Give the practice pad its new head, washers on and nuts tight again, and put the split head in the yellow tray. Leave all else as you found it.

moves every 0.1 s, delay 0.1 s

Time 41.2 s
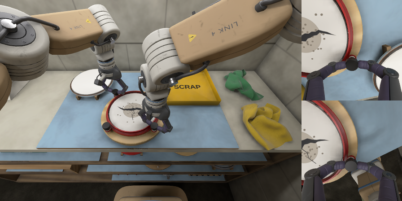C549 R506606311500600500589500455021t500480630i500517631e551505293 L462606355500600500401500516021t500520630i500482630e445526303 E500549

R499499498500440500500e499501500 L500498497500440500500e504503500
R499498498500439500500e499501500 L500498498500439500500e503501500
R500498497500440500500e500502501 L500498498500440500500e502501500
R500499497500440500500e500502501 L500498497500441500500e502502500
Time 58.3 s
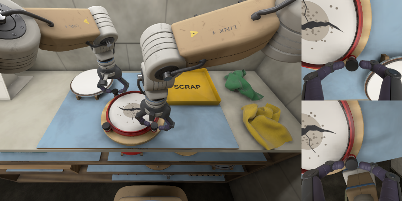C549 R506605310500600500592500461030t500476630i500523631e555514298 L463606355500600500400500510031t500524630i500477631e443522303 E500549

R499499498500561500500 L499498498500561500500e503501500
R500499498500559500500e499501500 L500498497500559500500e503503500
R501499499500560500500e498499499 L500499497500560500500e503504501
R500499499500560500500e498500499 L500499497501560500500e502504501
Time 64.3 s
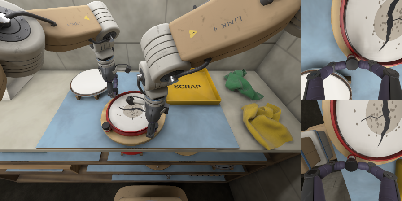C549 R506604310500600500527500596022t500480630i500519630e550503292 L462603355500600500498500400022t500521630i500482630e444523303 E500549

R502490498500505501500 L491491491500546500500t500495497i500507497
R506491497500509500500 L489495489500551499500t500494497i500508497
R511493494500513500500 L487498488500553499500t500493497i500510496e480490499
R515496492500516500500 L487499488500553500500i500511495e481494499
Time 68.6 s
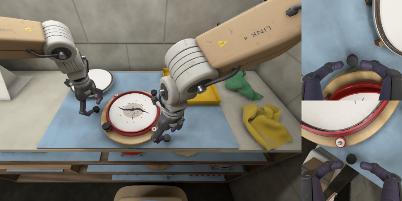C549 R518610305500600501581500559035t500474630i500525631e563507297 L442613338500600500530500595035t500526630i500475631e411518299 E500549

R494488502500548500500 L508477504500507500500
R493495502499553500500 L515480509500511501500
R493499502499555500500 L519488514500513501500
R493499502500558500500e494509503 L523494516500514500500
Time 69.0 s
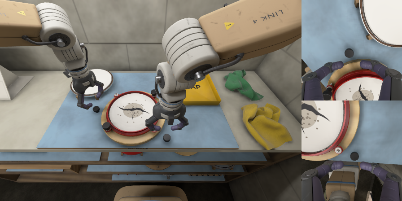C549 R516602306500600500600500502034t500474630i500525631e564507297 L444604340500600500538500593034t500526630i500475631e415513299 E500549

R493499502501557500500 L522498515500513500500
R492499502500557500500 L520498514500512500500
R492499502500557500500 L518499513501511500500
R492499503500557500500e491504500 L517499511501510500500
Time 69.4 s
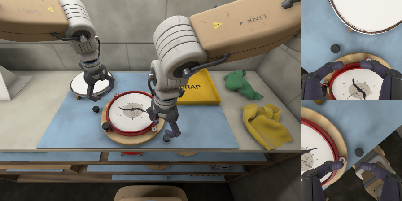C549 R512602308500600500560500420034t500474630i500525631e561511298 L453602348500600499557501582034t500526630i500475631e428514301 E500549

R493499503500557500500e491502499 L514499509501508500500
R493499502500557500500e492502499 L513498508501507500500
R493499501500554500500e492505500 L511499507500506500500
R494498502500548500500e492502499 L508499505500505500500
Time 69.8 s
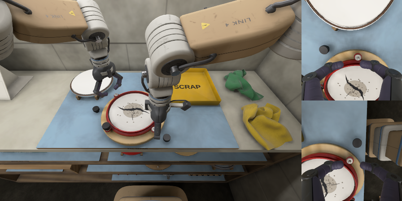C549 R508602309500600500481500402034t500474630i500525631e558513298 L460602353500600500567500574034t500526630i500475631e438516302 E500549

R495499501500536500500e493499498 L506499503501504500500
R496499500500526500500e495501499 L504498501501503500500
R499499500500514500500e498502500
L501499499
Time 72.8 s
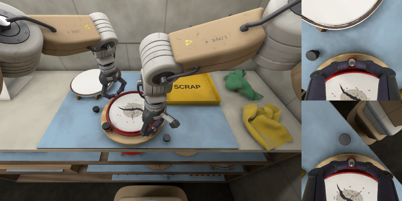C549 R506610310500600499428500430012t500485630i500513631e554518299 L462610355500600500572500570012t500515630i500487631e442525303 E500549

Rt500505497i500492495 Li500507496
Rt500506497i500491495 Lt500494497i500508496
hold
hold
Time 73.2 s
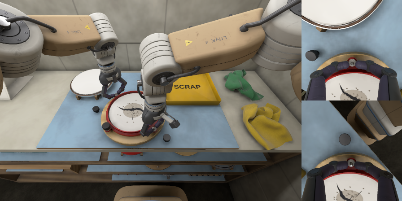C549 R506610310500600499428500430012t500484630i500513631e554518299 L462610355500600500572500570012t500516630i500487630e442525303 E500549

R501496499 L500496498
R501492499 L500493498
R500489499 L500489498
R500488499 L500487497
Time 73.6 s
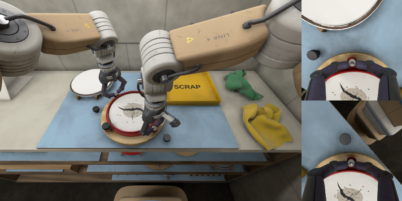C549 R506608310500600499428500430012t500484630i500513631e554517299 L462608355500600500572500570012t500516630i500487630e443524303 E500549

R501488499 L500488497
R502489499 L499489497500501500500
R508493498500497500500 L493493496500505500500
R516496498500493500500 L484496495500510500500
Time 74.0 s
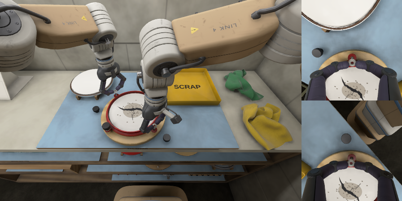C549 R506604311500600499429500430012t500484630i500513631e555514298 L462604355500600500573500569012t500516630i500487630e442521302 E500549

R524497499501489500500 L475497493500515500500e478497501
R531497499501486500500 L467497492499520500500
R538498498500483500500 L460498491499524500500
R541500498499481500500 L458498490500527500500e464495496
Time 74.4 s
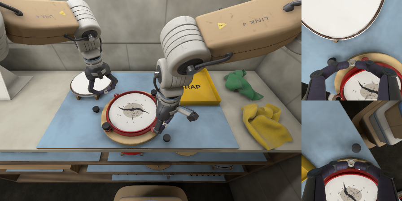C549 R517603310500600501442500418012t500484630i500513631e564512299 L450603353500600500587500549012t500516630i500487630e432518302 E500549

R533509499500485500500 L466507491500523500500e472504498
R522519499500489499500 L475517494500518500500e482513501
R511525499500493499500 L486524496500511501500e491520504
R503524499500497500500 L496525498500505500500e498521505
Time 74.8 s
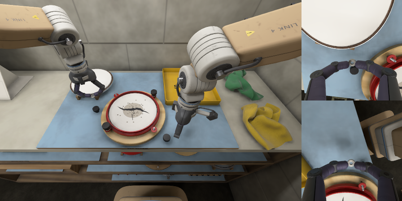C549 R529609310500600500461500408012t500484630i500513631e576513300 L437608350500600500598500519012t500515630i500487630e418518301 E500549

R501521499500498500500 L500523498500503500500e501520505
R501516499 L501517498500503501500e502517505
R500513498500499500500 L501513498e504513504
R500508499 L501508498501501500500
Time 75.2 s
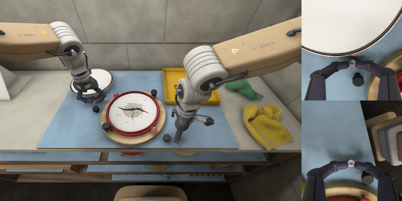C549 R530617310500600500463500407012t500484630i500513631e576519302 L436617350500600499599500514012t500515630i500487630e417526302 E500549

R501503499 L501503499
L501500499
hold
R500499499
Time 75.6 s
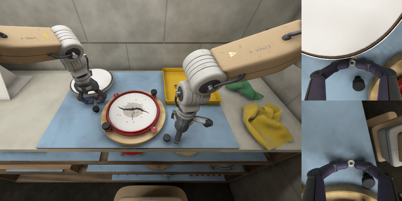C549 R530619310500600500463500407012t500484630i500513631e575521303 L436619350500600500599500514012t500515630i500487630e417527303 E500549

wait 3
Ri500492496
hold
hold
R501499499501503500500t500503498i500496498 L501499499500503500500t500497498i500504498
R501498499501505500500t500499500i500499500 L501497499500506500500t500499500i500501500
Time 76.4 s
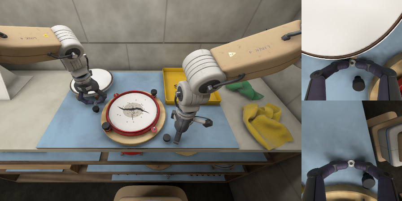C549 R530619310500600500463500407012t500485630i500513631e575521303 L436619350500600500599500514012t500515630i500487630e417527303 E500549

R500493499t500498500i500502500 L501492499500503500500t500502500i500498500
R500486499t500495500i500505500 L500485498t500505500i500495500
R501476498500503500500t500491500i500511500e501482495 L500474498500502500500t500509500i500490500
R501469499500508500500t500494500i500509500 L501466497500506500500t500506500
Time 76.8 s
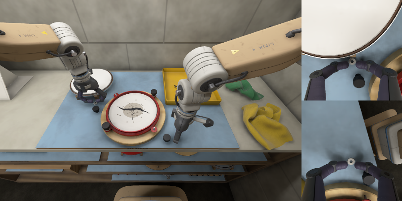C549 R530616310500600500459500409016t500482630i500514631e576519302 L436616350500600500600500509016t500518630i500485630e417525302 E500549

R501461501500512500500 L505458495500511500500
R502457504499518500500 L511456492500516500500
R505468511499531500500 L525469483499522500500
R507484519499545500500e502496498 L539486475499528500500
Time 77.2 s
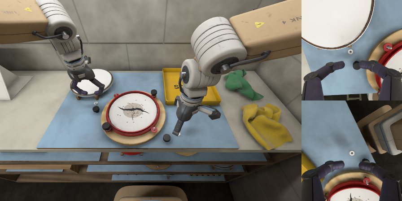C549 R530601311500600501444500417030t500476630i500523631e578509299 L439600349500600501600500493030t500524630i500477631e417514299 E500549

R509494526500551500500e498500500 L545497471499530500500
R510497529500554500500e497504502 L547498470500530500500
R510499529500553500500e495504502 L546499470500529500500
R509499529500554500500e492503502 L547499469499529500500
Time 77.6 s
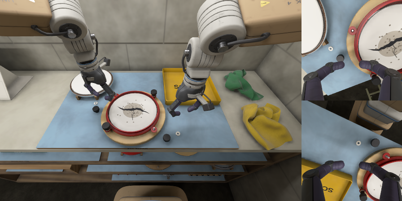C549 R533597322500600500403500475031t500476630i500523631e579509298 L456597338500600501588500453030t500524630i500477631e422509298 E500549

R509499530501554499500 L547499469499529500500
R510499528501553499500e489508504 L545499471500529499500
R510499529501553500500e488509504 L543499472500528499500
R509499529501553500500e485510504 L540498474499525500500
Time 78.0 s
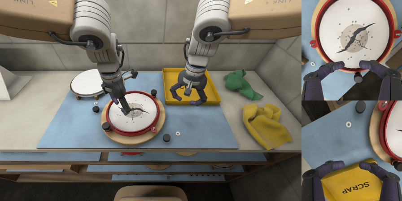C549 R537597335500600499415501552031t500476630i500523631e575511299 L476597326500600501560501420030t500524630i500477631e433506298 E500549

R509499528501551500500e480511504 L535499477499522500500
R508498527501549499500e477513503 L530499480500519499500
R507499523501542499500e476518504 L524499483500515499500
R505499518501535500500e475516502 L520499486500513499500
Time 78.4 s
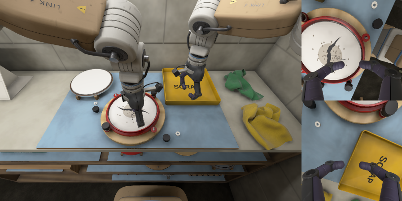C549 R541597348500600499475501597031t500476630i500523631e567515301 L491597316500600500529501404030t500524630i500477631e445504296 E500549

R504499513501526500500e480513501 L515499489500510500500
R503498508501518499500e482511500 L510498492500507500500
R501499503501510499500
hold
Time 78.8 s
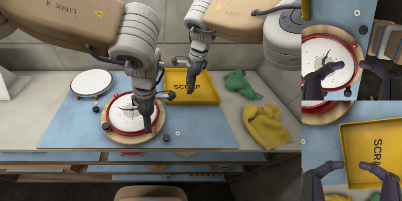C549 R543597354500600499517501599031t500476630i500523631e559520301 L499597311500600500514500401030t500524630i500477631e451504294 E500549

R500499498 L500499499
hold
hold
L499499499
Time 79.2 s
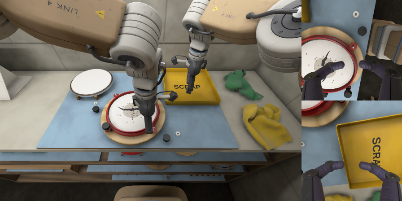C549 R543597355500600500519500598031t500476630i500523631e558521301 L499597311500600500513500401030t500524630i500477631e451504294 E500549

hold
R500499496 L498499499
L498499500
R500499496
hold
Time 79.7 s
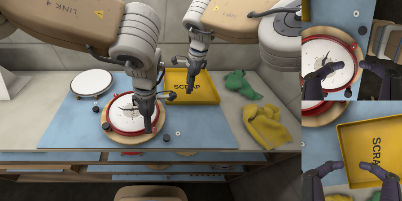C549 R543597355500600500519500598031t500476630i500523631e559521301 L499597311500600500514500401030t500524630i500477631e451504294 E500549

hold
B500501500
B500509500
B500522499
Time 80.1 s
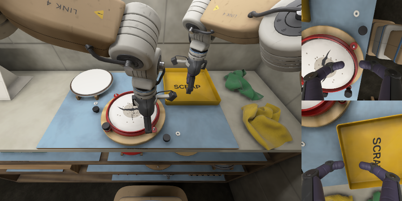C549 R543597355500600500519500598031t500476630i500523631e559521301 L499597311500600500514500401030t500524630i500477631e451504294 E500549

R496498497 B500536499
B500548499
B500555499
B500554498
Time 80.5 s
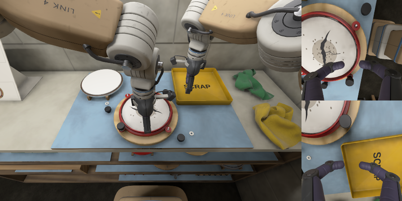C549 R542597355500600500519500598031t500476630i500523631e560521301 L498597312500600500514500401030t500524630i500477631e452504294 E500549

B500549498
B500539499
B500525500
hold
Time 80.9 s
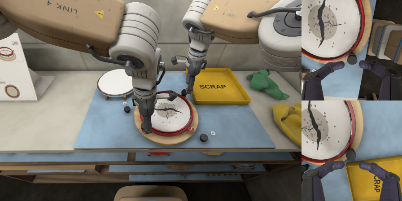C549 R543597355501600500519500598031t500476630i500523631e561521301 L499597311500600500514500401030t500524630i500477631e453504294 E500549

R504500497500500501500
hold
hold
hold
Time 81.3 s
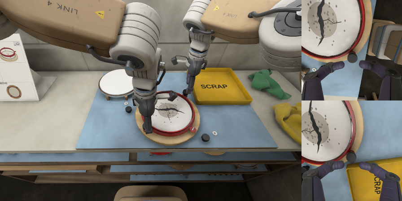C549 R543597355500600500519500598031t500476630i500523631e558521301 L499597311500600500514500401030t500524630i500477631e450504294 E500549

hold
hold
R501503497500508500500 L500503498500501500500
R501507497500516500500 L500508498500502500500
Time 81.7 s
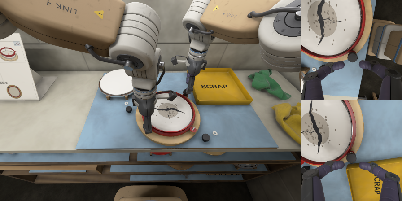C549 R543597355500600500520500598031t500476630i500523631e559521301 L499597311500600500513500401030t500524630i500477631e451504294 E500549

R500510497500516500500 L500512498500502500500
R500510497501511500500 L500513498
R500511496501506500500 L499512498500501500500
R500512497 L499510499
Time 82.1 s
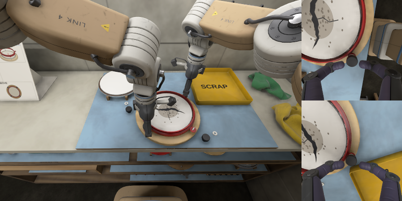C549 R543602355500600500539500592031t500476630i500523631e559524302 L499603311500600500511500401030t500524630i500477631e452507295 E500549

R500510497 L500507499
R500507497 L500505499
hold
hold
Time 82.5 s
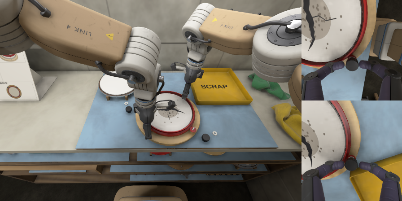C549 R543606355500600500540500592031t500476630i500523631e560527303 L499606311500600500511500401030t500524630i500477631e452510296 E500549

hold
R500499497t500506500i500495500 L499498498t500494500i500505500
R499499497500499500500 L499498498500499500500
R499499497500498500500i500495500 L499498499500498500500i500505500
Rt500498500 Lt500498498i500507497
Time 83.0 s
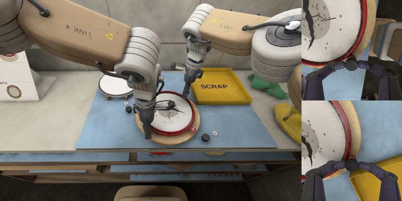C549 R543606355500600500539500592024t500480631i500520631e560527303 L499606311500600500511500401023t500520630i500480631e452510296 E500549

R500499497500499500500t500508494i500484491 L499499499500499500500t500487492i500523486
R500499497500499500500t500519487i500471479 L499499499500498500500t500478484i500533473
R500499497500498500500t500526481i500465468 Lt500475482i500535469
R500498497500498500500t500525482i500465470 L499499499501498500500t500474481i500537468
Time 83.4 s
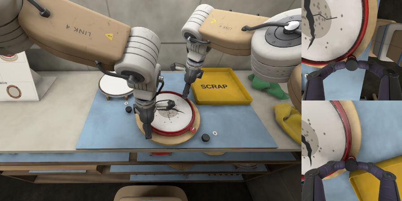C549 R543607355500600500537500593021t500480629i500517630e560527303 L499606311500600500514500401021t500519630i500481630e452510296 E500549

R500497497500495500500t500526482i500464470 L499499499501495500500
R500497497500491500500 L499499499500491500500
R500497497501488500500 L499499499500487500500
R500497497501484500500 L499499499500484500500
